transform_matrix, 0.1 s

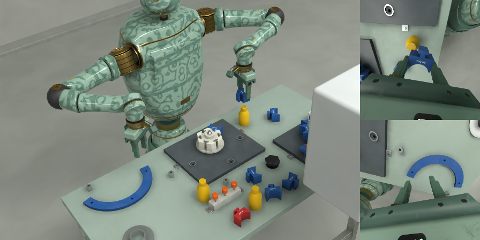R 335 -404 149, 0 -1 -100, 38 -92 1, 48. L 360 166 130, 0 0 -100, -95 30 0, 54. Base. Camera 1457 -1113 1244, -62 51 -59, 68 73 -8
right matrix: 0.925 0.381 -0.003 0.335 0.381 -0.925 -0.008 -0.404 -0.006 0.006 -1.000 0.149; gripper: 0.048
left matrix: -0.301 -0.954 0.002 0.360 -0.954 0.301 -0.003 0.166 0.002 -0.003 -1.000 0.130; gripper: 0.054
base: 0.000 0.000 0.000

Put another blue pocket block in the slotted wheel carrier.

right matrix: 0.925 0.381 -0.003 0.335 0.381 -0.925 -0.006 -0.404 -0.005 0.005 -1.000 0.149
left matrix: -0.399 -0.917 0.001 0.383 -0.917 0.399 -0.003 0.103 0.002 -0.002 -1.000 0.143; gripper: 0.044
